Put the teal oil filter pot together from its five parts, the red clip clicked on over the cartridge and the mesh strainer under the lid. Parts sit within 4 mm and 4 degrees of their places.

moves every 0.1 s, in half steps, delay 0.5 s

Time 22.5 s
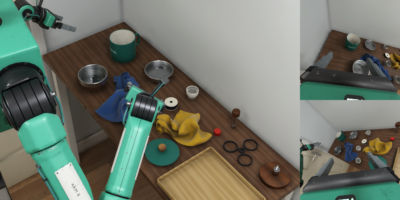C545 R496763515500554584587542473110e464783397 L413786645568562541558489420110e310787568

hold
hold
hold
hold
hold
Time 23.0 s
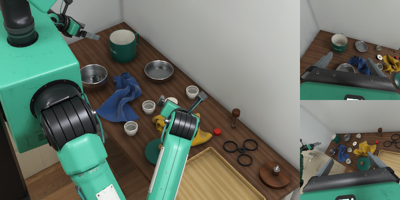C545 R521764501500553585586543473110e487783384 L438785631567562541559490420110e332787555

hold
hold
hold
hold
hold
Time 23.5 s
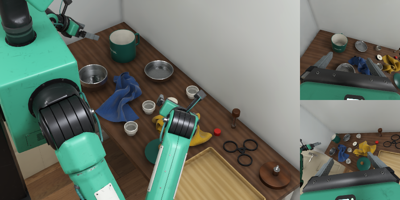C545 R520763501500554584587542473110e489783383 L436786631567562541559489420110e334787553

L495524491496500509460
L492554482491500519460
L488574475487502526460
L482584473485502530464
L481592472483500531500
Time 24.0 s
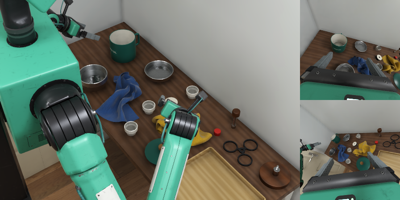C545 R520763501500553585587542473110e489783383 L437786631567562541559489420110e334787553

L483590475483500531500
L487590478482502533500
L488586479484502532500
L491570484487502526500
L494550490491500519500
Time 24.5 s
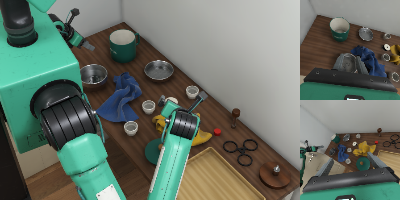C545 R520763501500553585586542473110e489783383 L434803626553578533560494420040e334787554

L497532495493500511500
L498520497497500506500
L499508498498500504500
L499502498
hold
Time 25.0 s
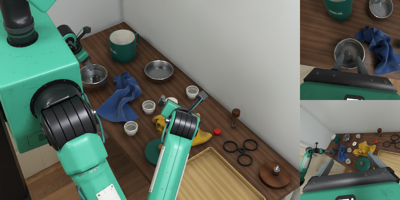C545 R521763501500554584586542473110e489783383 L432825621530593521559499420040e337788559

hold
hold
hold
hold
L496498498
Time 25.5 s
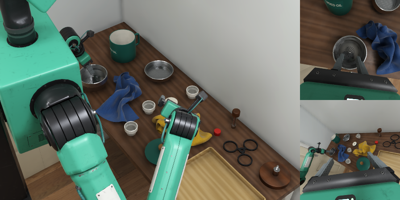C545 R520763501500553585586542473110e489783383 L431829620525595519560500420040e339789561

L496496498
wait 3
L500522500
L501546502
L505560504
L510560508
L511550507
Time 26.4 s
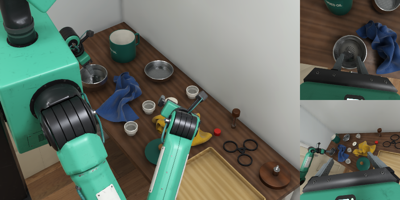C545 R520763501500553584586542473110e489783383 L431829620526595519560500420040e339789561

L509538507
L505526504
L504516502
L501506502
L500502500
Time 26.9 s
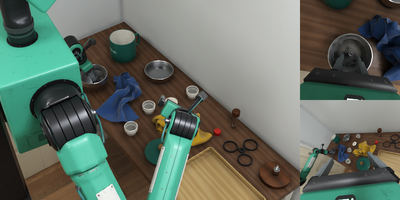C545 R520763501500553584586542473110e489783383 L433842621525595519560500420040e341790560

hold
hold
L497498499500500500460
Le504504495
hold
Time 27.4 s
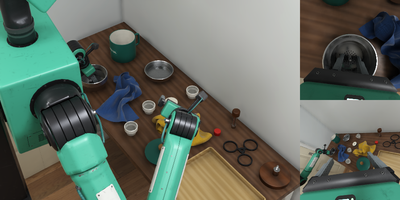C545 R520763501500553585587542473110e489783383 L434847623526595519560500420040e344792560

hold
hold
hold
L500494500
L503470501
L507442505
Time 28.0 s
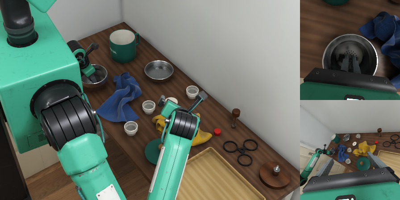C545 R520763501500553584586542473110e489784383 L434847623526595519560500420009e344792559

L523422519
L538414533500502500500
L552412546
L556420553500502500500e563502572
L560428555e569500571
L562434559502502499500e569492578
L566442566e558470598
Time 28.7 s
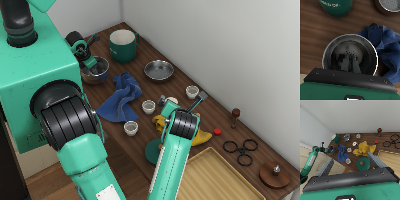C545 R520763501500553585587542473110e489784383 L438835625526595519560500420009e345792564

L564454569e556464592
L551472563499502498500e554476564
L538488549
L522498534
L510500517
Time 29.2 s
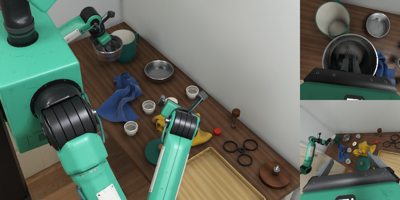C545 R520763501500553584586542473110e489783383 L455816640526595519558500419009e361791583

L503502505
L500500500
hold
hold
hold
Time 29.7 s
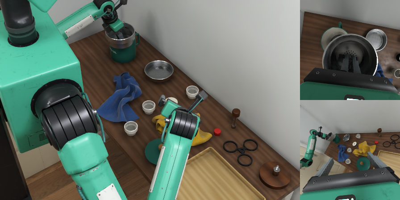C545 R521763501500554584586542473110e489784382 L466812654526595518557500418009e374785599

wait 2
L497498527
L497498558
L496502576e526482529
L497510574
L496518553
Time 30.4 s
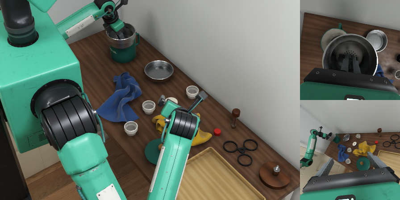C545 R520763501500554584586542473110e489784382 L466812655526595518557500418009e374785599

L497520527
L498520508
L499516498
L498518497
L499522498
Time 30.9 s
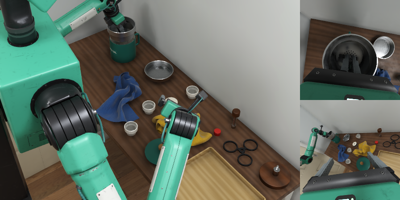C545 R520763501500554584586542473110e489783382 L466814671526595518557499418009e379782605

L499530498
L499536498
L498530497e509510488
L498520497
L498508497
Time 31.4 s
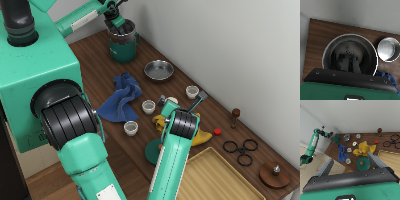C545 R520763501500554584587542473110e489783382 L466821673526595518557500418009e380782605

hold
hold
L499498498500500500523
hold
hold
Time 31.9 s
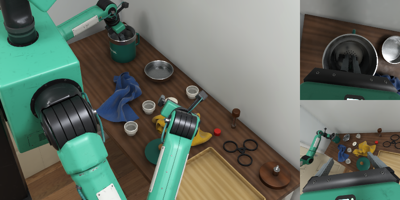C545 R520763501500554584587542473110e489783382 L466829673526595518557500418009e381783603

hold
L499494498
L494472494
L487446489
L481426488
L484420481e483490510
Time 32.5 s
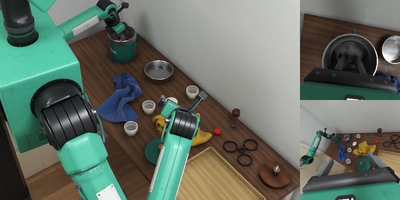C545 R520763501500554584586542473110e489783382 L466829673526595518557499418032e381783603

L502434460500502500500e494498501
L521456437500504500500e502508492
L540478418500510500500e511514484
L553494404500516500540e518520480
L560506400500522500540e522520478
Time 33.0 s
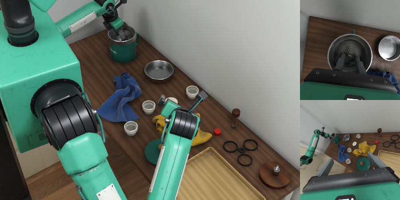C545 R520763501500553584587542473110e489783382 L464819672526595518557500418032e377782604

L561512402502524499540e525520479
L560516405501528497526e527518479
L562520404499532498500e530518480
L559520407499532498500e531514482
L560524405499532498500e533514481
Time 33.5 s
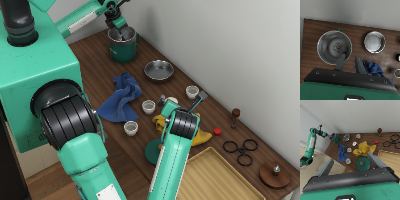C545 R520763501500554584586542473110e489783382 L471810654528595516551500414034e378784602

L559526407501532497500e537514480
L561528406501532497500e541516478
L561530406499530498500e545514478
L561532411500526500500e548514474
L561536414500522500500e550514471
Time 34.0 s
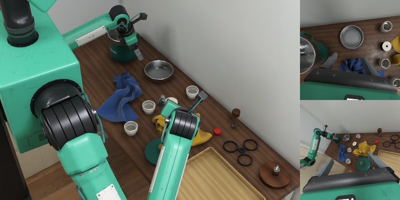C545 R520763501500554584587542473110e489783382 L487814629532594509527500404082e384789596

L558538417499518498500e548514467
L548536432499512498500
L538530450e530502487
L524520470e519494505
L511514484e509494511
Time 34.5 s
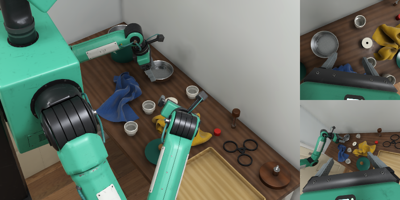C545 R520763501500553584586542473110e489783382 L503822604534594500500500400082e395793590

L503506494
hold
hold
hold
hold
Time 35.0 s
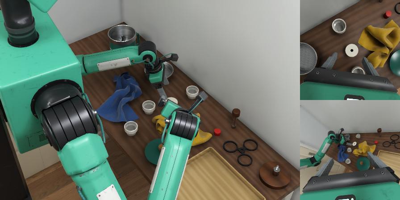C545 R521763501500553585586543473110e489783382 L515831588534594497490500400082e404794585

hold
L498500501502502499500
hold
L497498502500500500500
hold
L497498499
hold
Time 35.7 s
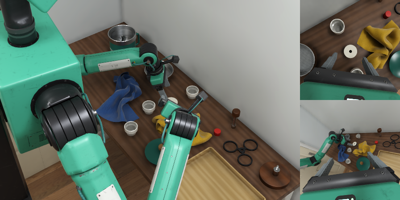C545 R520763501500553585586543473110e489783382 L516832587535594497490500400082e405794586

L499504498
L505526497
L513552495
L519562493
L519556496
L513542499
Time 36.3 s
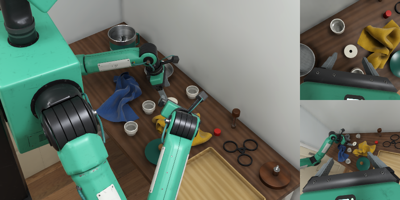C545 R520763501500553585586543473110e489783382 L516833587535594497490500401082e404794586

L506526499
L502510499
L499502498
hold
hold
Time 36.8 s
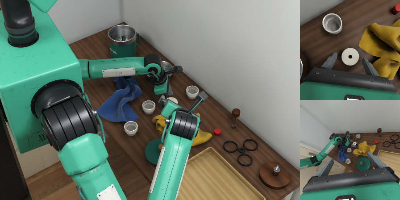C545 R521763501500553585586543473110e489783382 L520846586534594497490500401082e407795583

L498498501500500500460
L498498501500500500460
L498498501500500500460
L498498501500500500460
L498494501500500500490
L497470502500496500490e499490522
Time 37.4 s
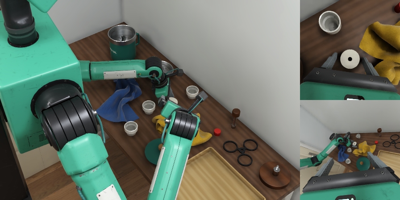C545 R520763501500553585586543473110e489783382 L521849586535594497490500401082e409795582

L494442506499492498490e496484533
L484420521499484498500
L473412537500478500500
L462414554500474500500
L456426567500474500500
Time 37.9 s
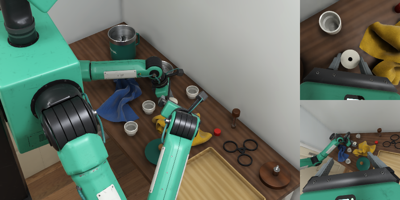C545 R521763501500553585586543473110e489783382 L521849586534594497490500401055e409795582

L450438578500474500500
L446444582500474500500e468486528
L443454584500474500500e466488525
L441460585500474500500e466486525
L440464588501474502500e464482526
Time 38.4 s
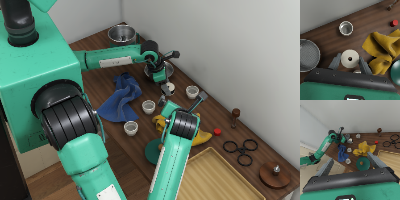C545 R520763501500553585586543473110e489783382 L516829593535594502506500400056e405791591

L441468590501474502500e466482525
L440472591500474500500e466482525
L438476592500474500500e466482522
L438478592500474500500e468482521
L437484590502474499500e470482520
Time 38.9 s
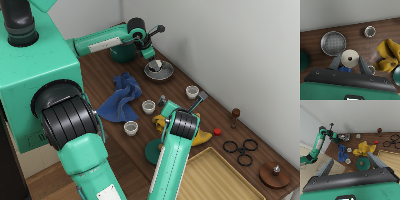C545 R520763501500553585586543473110e489784382 L503816616534594510530500404055e395787598

L439488589503474501500e473482518
L438490592501472502500e477482516
L437496590500474500500e480484514
L439504586500474500500e482486513
L451510570500478500500e489490509
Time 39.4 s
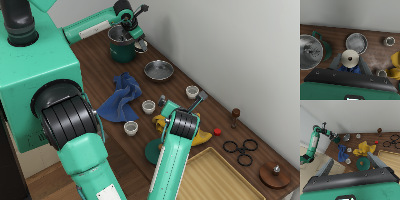C545 R520763501500553585587542473110e489783382 L487809641530594518552500414055e385782605

L461514553503484501500e496494505
L478514529503490501500
L490512511500494500500
L497508502
hold
